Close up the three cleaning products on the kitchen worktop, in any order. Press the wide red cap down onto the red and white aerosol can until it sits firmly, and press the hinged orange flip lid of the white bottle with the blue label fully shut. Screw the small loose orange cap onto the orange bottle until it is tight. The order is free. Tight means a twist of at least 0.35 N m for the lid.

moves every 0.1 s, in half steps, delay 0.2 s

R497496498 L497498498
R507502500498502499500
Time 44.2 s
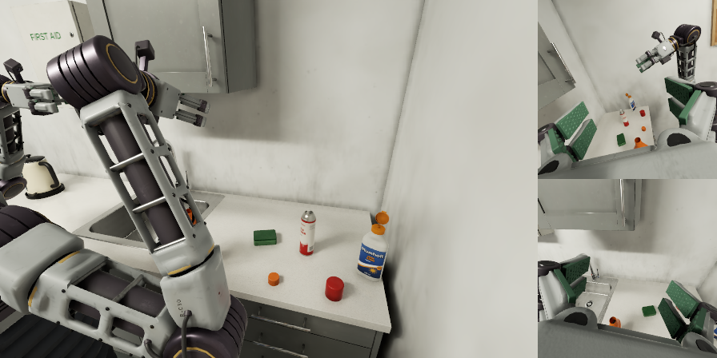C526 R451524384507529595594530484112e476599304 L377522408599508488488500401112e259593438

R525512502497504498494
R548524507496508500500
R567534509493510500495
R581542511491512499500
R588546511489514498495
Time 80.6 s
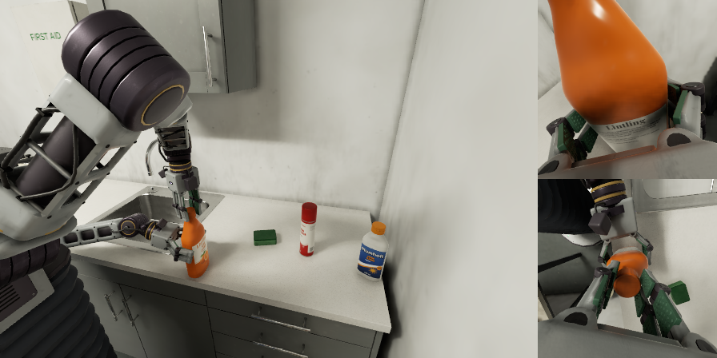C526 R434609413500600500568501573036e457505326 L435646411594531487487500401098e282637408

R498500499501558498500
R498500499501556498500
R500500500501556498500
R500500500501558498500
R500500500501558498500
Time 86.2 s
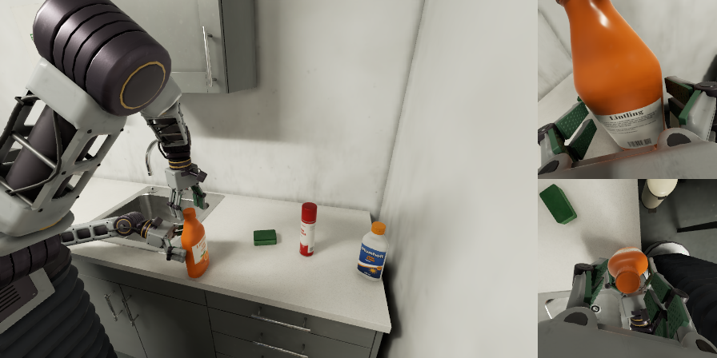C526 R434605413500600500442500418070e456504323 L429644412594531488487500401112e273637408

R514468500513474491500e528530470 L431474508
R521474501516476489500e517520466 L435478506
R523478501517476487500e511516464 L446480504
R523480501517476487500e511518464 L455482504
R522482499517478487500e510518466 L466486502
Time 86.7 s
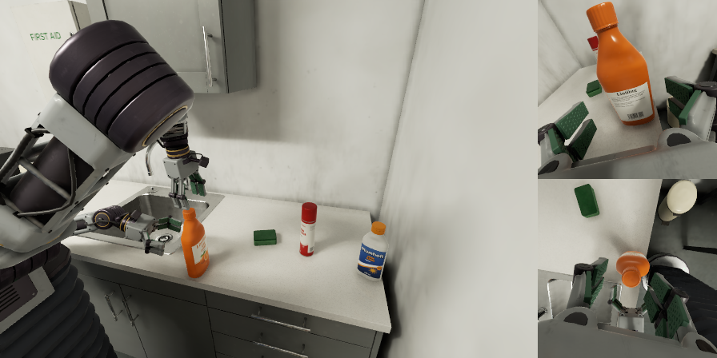C526 R438596413506599511465513407070e462512312 L411638415594531488487500401112e257635410

R519484500516480486500e509520468 L476492501
R516486501514482490500e507518474 L486494500
R514488500510484492500e507516478
R510488499509490494500e504510486
R504494498506494494500e504508493
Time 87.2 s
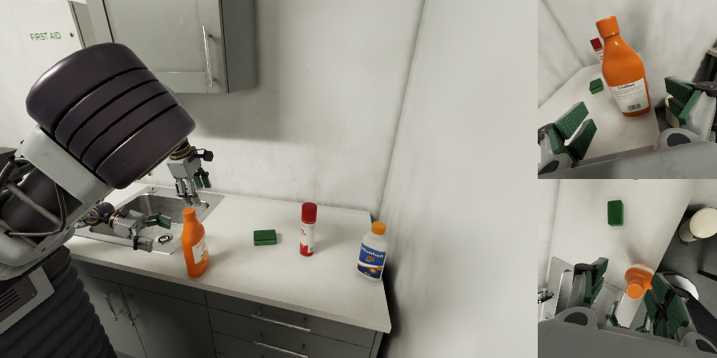C526 R444592414512595527485529405070e465517303 L405636415594531487487500401112e252633410

R500494500502496497500
R498496499
R497496498500500500500
hold
hold
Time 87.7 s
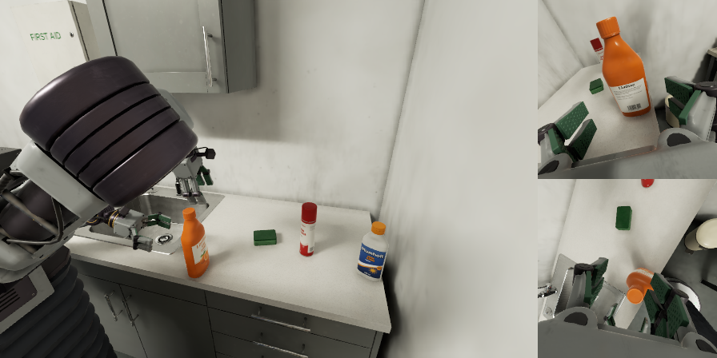C526 R445592414514594531491532406070e466518301 L405636416594531487487500401112e252633410

hold
hold
hold
hold
hold
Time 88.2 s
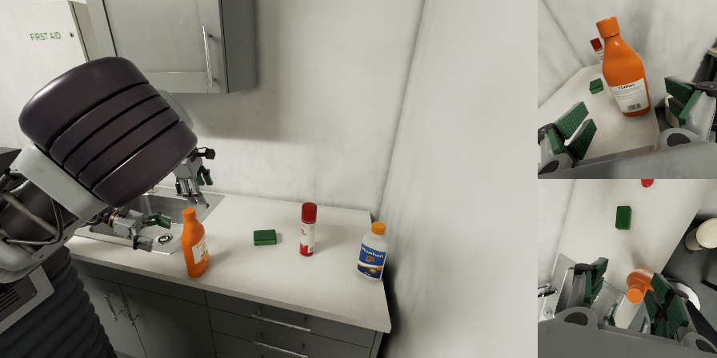C526 R445591414514594531491533406070e466518301 L405636416594531487487500401112e252633410

hold
hold
hold
hold
hold
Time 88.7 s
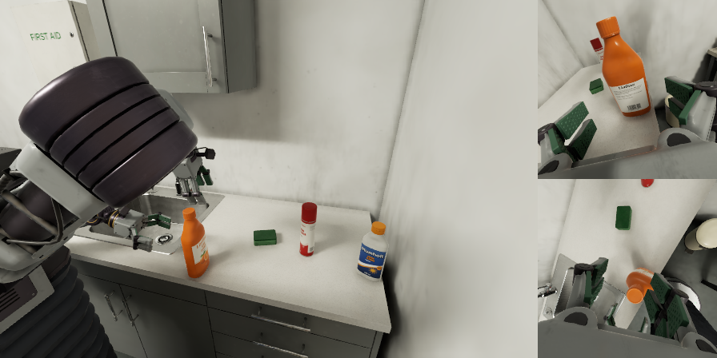C526 R445591414514594531491533406070e465518301 L405636416594531487487500401112e252633410

done
